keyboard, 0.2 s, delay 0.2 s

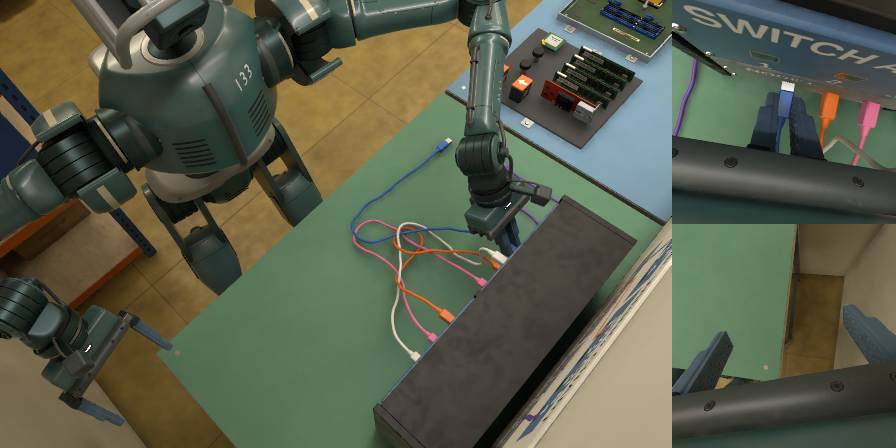R -360 775 184, 46 85 -24, -45 0 -89, 110. L 237 885 436, 34 88 -33, -70 0 -72, 13. Base. Camera 1807, -8 87 49, 100 9 0

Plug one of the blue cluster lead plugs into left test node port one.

L> d6 s6 k1 x13
